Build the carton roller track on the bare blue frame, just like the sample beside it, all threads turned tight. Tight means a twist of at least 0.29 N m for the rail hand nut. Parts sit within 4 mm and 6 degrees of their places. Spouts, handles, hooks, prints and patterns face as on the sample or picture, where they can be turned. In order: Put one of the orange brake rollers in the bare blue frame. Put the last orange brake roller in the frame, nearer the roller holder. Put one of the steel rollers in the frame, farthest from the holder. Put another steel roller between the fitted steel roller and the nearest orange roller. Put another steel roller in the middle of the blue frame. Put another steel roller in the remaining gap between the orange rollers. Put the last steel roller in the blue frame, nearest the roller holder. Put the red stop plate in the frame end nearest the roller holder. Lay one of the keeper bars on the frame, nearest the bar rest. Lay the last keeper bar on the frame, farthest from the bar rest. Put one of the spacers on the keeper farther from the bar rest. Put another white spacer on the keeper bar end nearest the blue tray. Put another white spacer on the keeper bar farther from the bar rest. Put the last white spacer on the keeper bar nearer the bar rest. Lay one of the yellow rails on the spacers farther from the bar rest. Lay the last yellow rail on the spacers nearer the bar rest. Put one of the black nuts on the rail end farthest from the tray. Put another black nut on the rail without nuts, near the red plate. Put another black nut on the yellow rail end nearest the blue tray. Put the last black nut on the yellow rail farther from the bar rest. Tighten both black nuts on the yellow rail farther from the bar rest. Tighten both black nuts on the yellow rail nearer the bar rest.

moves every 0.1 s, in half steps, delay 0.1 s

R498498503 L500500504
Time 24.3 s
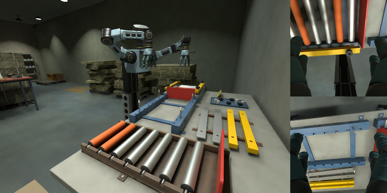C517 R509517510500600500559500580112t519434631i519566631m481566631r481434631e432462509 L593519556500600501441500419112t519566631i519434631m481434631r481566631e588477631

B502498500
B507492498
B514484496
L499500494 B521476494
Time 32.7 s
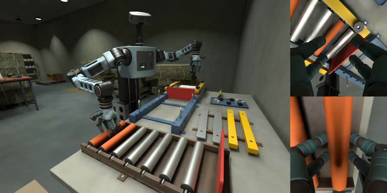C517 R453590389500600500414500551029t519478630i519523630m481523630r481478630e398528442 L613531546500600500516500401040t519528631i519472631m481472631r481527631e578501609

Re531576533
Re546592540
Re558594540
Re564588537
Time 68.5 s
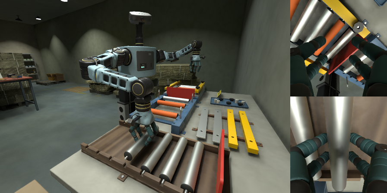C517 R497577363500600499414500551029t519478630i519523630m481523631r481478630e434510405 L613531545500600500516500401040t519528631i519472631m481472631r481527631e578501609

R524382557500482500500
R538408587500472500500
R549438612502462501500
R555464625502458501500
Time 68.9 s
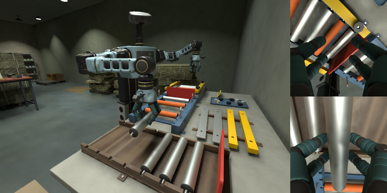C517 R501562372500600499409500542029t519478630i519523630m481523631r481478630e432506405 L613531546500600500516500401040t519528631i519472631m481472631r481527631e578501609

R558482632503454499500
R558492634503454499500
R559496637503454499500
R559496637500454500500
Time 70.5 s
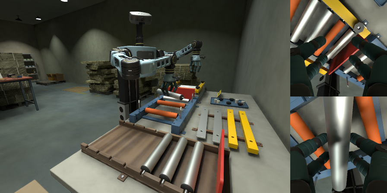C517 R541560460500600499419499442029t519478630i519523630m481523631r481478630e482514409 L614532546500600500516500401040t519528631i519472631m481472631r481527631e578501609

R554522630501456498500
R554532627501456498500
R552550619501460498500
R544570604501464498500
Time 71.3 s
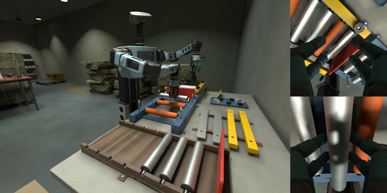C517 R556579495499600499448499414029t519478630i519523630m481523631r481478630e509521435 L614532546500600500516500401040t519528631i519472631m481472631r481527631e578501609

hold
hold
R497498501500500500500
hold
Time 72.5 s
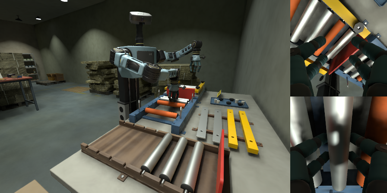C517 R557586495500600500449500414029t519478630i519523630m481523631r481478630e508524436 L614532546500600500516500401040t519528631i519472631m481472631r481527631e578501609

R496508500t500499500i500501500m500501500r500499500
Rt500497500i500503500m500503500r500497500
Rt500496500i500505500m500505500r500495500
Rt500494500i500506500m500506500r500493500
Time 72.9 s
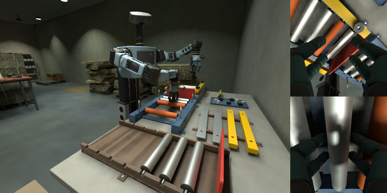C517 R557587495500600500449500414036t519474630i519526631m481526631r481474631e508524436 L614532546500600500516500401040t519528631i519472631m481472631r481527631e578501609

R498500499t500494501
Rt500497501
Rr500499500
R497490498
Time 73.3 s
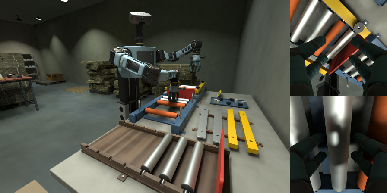C517 R557587495500600500449500414045t519469631i519531630m481531631r481469631e508524436 L614532546500600500516500401040t519528631i519472631m481472631r481527631e578501609

R495472497
R492446483500504500500t500499500
R486422466500510500500
R478412437500520500500
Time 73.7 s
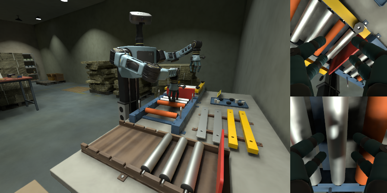C517 R556580493500600500447500415046t519469631i519531630m481531631r481469631e508521433 L614532546500600500516500401040t519528631i519472631m481472631r481527631e578501609

R468416410500528500500
R460430389500536500500
R457448375499540502500
R454462368499542502500
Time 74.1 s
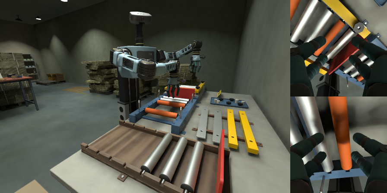C517 R551568476501600500432501426046t519469631i519531630m481531631r481469631e498516420 L614532546500600500516500401040t519528631i519472631m481472631r481527631e578501609

R453474366501544503500
R452484365499544502500
R453490363499544502500
R451496362499544502500
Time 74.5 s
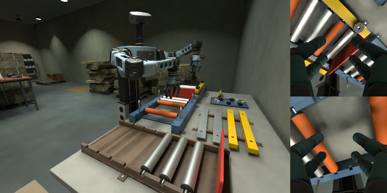C517 R544564454500600500416501445046t519469631i519531630m481531631r481469631e481513409 L614532546500600500516500401040t519528631i519472631m481472631r481527631e578501609

R451498362499546502500
R451500362499546502500
R453498363499544502500
R453500363499544502500
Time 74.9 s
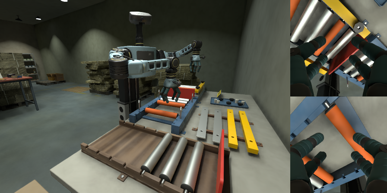C517 R536564431500600501405500469046t519469631i519531630m481531631r481469631e465512403 L614532546500600500516500401040t519528631i519472631m481472631r481527631e578501610

R453500363498544499500
R453500363498544499500
R453500363498544499500
R452500365497544501500
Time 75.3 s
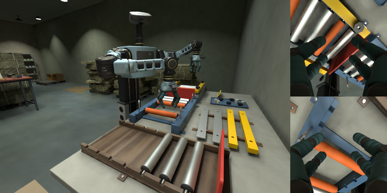C517 R529564408500600501400501494046t519469631i519531630m481531631r481469631e452510402 L614532546500600500516500401040t519528631i519472631m481472631r481527631e578501610

R452500365497544501500
R452504365499544502500
R453508363499544502500
R454514364497544501500
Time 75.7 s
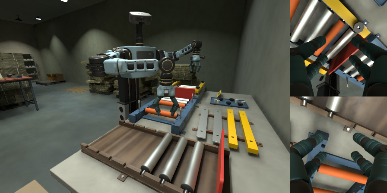C517 R522565385500600501402500519046t519469631i519531630m481531631r481469631e447509402 L614531546500600500516500401040t519528631i519472631m481472631r481527631e578501610

R453522366497544501500
R456534372497542501500
R458548381498538499500
R466558402497532501500
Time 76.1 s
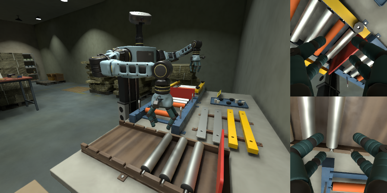C517 R515570363500600501409499542046t519469631i519531630m481531631r481469631e449510402 L613531546500600500516500401040t519528631i519472631m481472631r481527631e578501610

R477562434497522501500
R486552466
R496532488
hold
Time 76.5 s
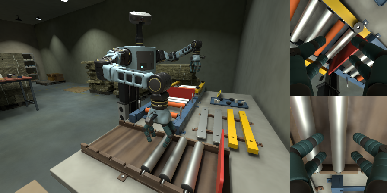C517 R511578354500600501414499551046t519469631i519531630m481531631r481469631e453513403 L614531546500600500516500401040t519528631i519472631m481472631r481527631e578501610

hold
R499500502498500499500
R499500502
hold
R499502502
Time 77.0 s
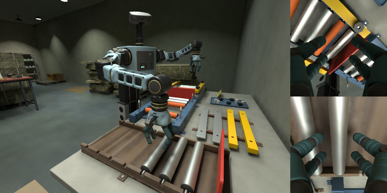C517 R512579354500600500414500551046t519469631i519531630m481531631r481469631e453513403 L614531546500600500516500401040t519528631i519472631m481472631r481527631e578501610

R498514503
R498528503
R498540503
R499544502
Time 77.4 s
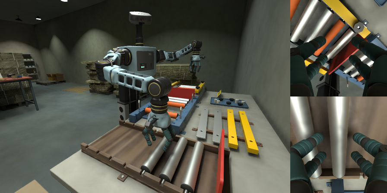C517 R512583354500600500414500551046t519469631i519531630m481531631r481469631e454514403 L614531546500600500516500401040t519528631i519472631m481472631r481527631e578501610

R497540501
R497534501t500506500i500495500m500494500r500505500
R499522502t500503500i500496500m500496500r500504500
R498512503t500513497i500480495m500480495r500520495
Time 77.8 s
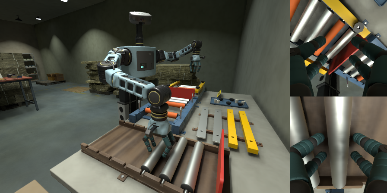C517 R512589354500600500414500551041t519471631i519529631m481529631r481471631e455516404 L614531546500600500516500401040t519528631i519472631m481472631r481527631e578501610

Rt500505500i500496500m500495500r500504500
Rt500504501i500503501m500502501r500498501
Rt500509498i500485496m500485496r500516496
Rt500521491i500466485m500466484r500534484
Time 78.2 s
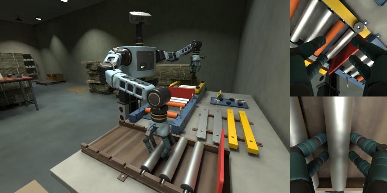C517 R512589354500600500414500551033t519476631i519525631m481525631r481475631e455517404 L614531546500600500516500401040t519528631i519472631m481472631r481527631e578501610

Rt500530484i500455472m500454471r500544473
Rt500528486i500456473m500456472r500543474
hold
hold
R497498501
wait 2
R497482501
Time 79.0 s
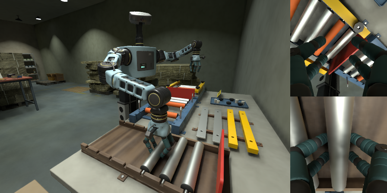C517 R512590354500600500414500551029t519478630i519523630m481523630r481478630e455517404 L614531546500600500516500401040t519528631i519472631m481472631r481527631e578501610

R497460501
R498424503
R499396509500498500500
R503374525500492500500
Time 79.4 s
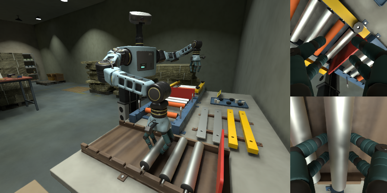C517 R511581354500600500414500551029t519478630i519523630m481523630r481478630e453514403 L614531545500600500516500401040t519528631i519472631m481472631r481527631e578501610

R509370546500484500500
R518384574500472500500
R523404596500462500500
R529430614500456500500
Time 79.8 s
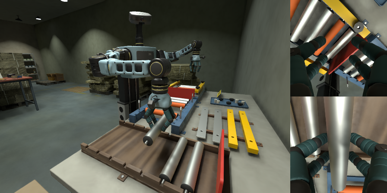C517 R513563362500600499409500542029t519478630i519523630m481523630r481478630e448509402 L613531546500600500516500401040t519528631i519472631m481472631r481527631e578501610

R529450621502452501500
R530470627502450501500
R530482627502450501500e503496499
R530492627503450499500e508496498
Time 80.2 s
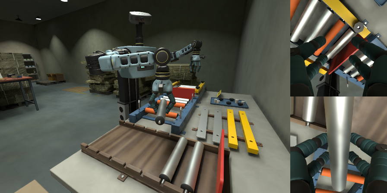C517 R518556381500600499401500516029t519478630i519523630m481523630r481478630e445506402 L614531546500600500516500401040t519528631i519472631m481472631r481527631e578501610

R530494627503450499500
R529496628503450499500
R529496628502450501500i500456472m500456472r500542475
R529498628502450501500
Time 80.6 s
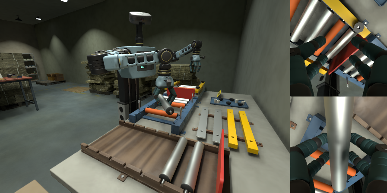C517 R524555405500600499401500484029t519478630i519523630m481523630r481478630e448507402 L614531546500600500516500401040t519528631i519472631m481472631r481527631e578501609

R530498627502450501500
R530498627503450499500
R530500627503450499500
R529504625503450499500
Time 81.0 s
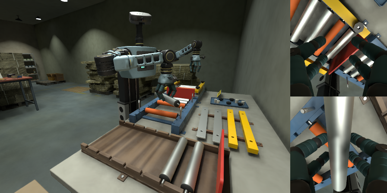C517 R530556425500600500410500457029t519478630i519523630m481523630r481478630e457508402 L614532546500600500516500401040t519528631i519472631m481472631r481527631e578501609

R529510625501450498500
R529516625500450500500
R529524625500452500500
R528538623503452499500
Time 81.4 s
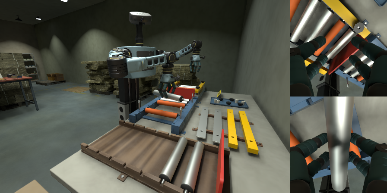C517 R535559446500600499426499433029t519478630i519523630m481523630r481478630e471511405 L614532546500600500516500401040t519528631i519472631m481472631r481527631e578501609

R527554617503454499500
R522576602503458499500
R517590583501466498500
R510588556501478498500
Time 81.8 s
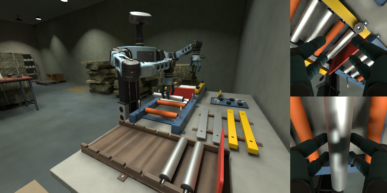C517 R539568462499600500442500418029t519478630i519523630m481523630r481478630e482516409 L614532546500600500516500401040t519528631i519472631m481472631r481527631e578501609

R504572531501488498500
R499546513
hold
hold
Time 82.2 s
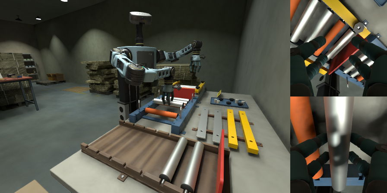C517 R540580468500600500449500414029t519478630i519523630m481523630r481478630e486522414 L614532546500600500516500401040t519528631i519472631m481472631r481527631e578501609

hold
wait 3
R497496498
Rt499527488i500456471m500456471r500541476
hold
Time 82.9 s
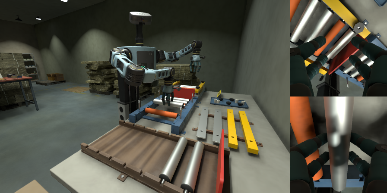C517 R540581468500600500449500414029t519478630i519523630m481523630r481478630e486522414 L614532546500600500516500401040t519528631i519472631m481472631r481527631e578501609

hold
R497506501
R499518502500498500500
R499524502
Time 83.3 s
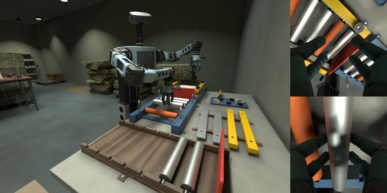C517 R540582468500600500449500414029t518478630i519523630m481523630r481478630e486523414 L614532546500600500516500401040t519528631i519472631m481472631r481527631e578501609

R497522501
R497520501
R496520500t500521492i500464481m500464481r500533485
R497516501t500507498i500487496m500487496r500512497
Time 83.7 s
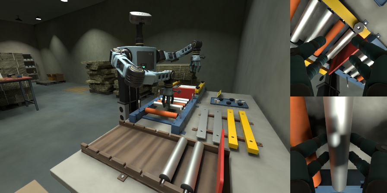C517 R540586468500600500449500414029t518478630i519523630m481523630r481478630e486524415 L614532546500600500516500401040t519528631i519472631m481472631r481527631e578501609

Rt500499500i500501500m500501500r500499500
Rt500497500i500503500m500503500r500497500
Rt500496500i500505500m500505500r500496500
Rt500494500i500506500m500506500r500494500
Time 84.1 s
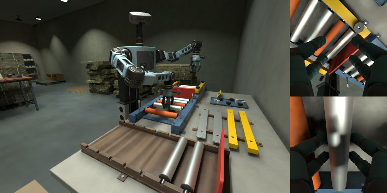C517 R540587468500600500449500414035t518475630i519526630m481526631r481475631e486525415 L614532546500600500516500401040t519528631i519472631m481472631r481527631e578501609

hold
Rt500496501i500503501
hold
R496492500
R496480500
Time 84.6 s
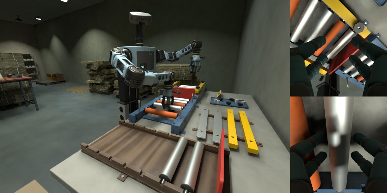C517 R540587468500600500450500414046t518469631i519531631m481531631r481470630e486525415 L614532546500600500516500401040t519528631i519472631m481472631r481527631e578501609

R498460499r500499501
R498438499
R498428499
R496432500
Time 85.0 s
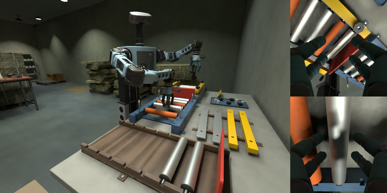C517 R540580468500600500450500414046t518469631i519531631m481531631r481469631e486521413 L614532546500600500516500401040t519528631i519472631m481472631r481527631e578501609

R497450501
R497472501
hold
hold
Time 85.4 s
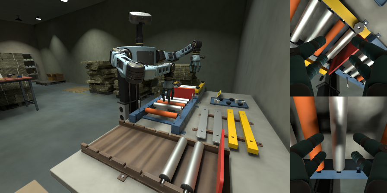C517 R540572468500600500449500414046t518469631i519531631m481531631r481469631e487519413 L614532546500600500516500401040t519528631i519472631m481472631r481527631e578501609

hold
hold
B502494502
B505484507
B509473512
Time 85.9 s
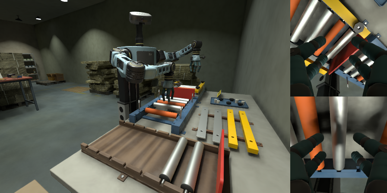C517 R540572467500600500450500413046t518469631i519531631m481531631r481469631e486519410 L613532546500600499516499401040t519528631i519472631m481472631r481527631e577501607

B512462516
B515453519
B518445523
B520441525
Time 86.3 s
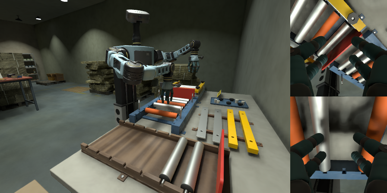C517 R536572455500600500454500411046t518469631i519531631m481531631r481469631e484519398 L606532537500600500520500402040t519528631i519472631m481472631r481527631e568501598

B521438527
B521437527
B520438526
B519442524
